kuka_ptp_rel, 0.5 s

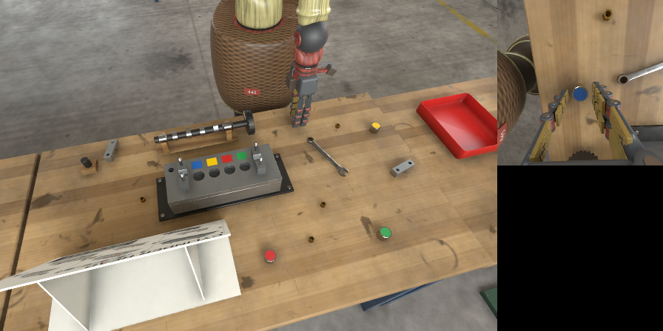R joints -29 7 44 118 0 10 96, 337 168 38, 0 0 -100, 93 38 0, 44. Torso joints 252. Base. Camera 1027 107 705, -57 -8 -82, -14 99 -1

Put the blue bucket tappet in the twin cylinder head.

PTP_REL {A1 -0.09, A2 0.06, A3 0.40, A4 0.03, A5 -0.09, A6 -0.85, A7 0.16}
GRIP(15.1)
